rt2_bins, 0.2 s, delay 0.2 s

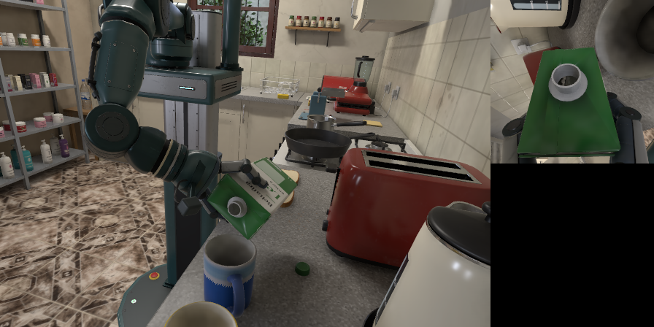R 454 375 148, -42 77 -48, 6 -51 -86, 53, tips 0 -34 122, 10 33 123, -10 34 123. Camera 865 476 376, -90 -24 -37, -28 96 6

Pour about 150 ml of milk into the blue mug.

0 128 127 129 129 134 128 163 128 128 128 128 128 128 128 128 128
